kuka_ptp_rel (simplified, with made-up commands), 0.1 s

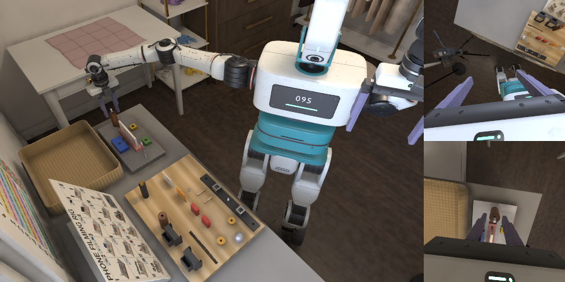R joints 98 108 -108 44 -85 82 -122, 91 -818 112, 0 0 -100, -85 53 0, 45. L joints 162 33 -117 90 147 -109 52, 325 183 536, 0 0 -100, 0 -100 0, 128. Torso joints 385. Base. Camera 915 -40 1052, -63 -22 -75, -32 95 -1

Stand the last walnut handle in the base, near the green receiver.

R: PTP_REL {A1 -1.92, A2 1.45, A3 4.28, A4 4.68, A5 -1.58, A6 2.00, A7 3.24}
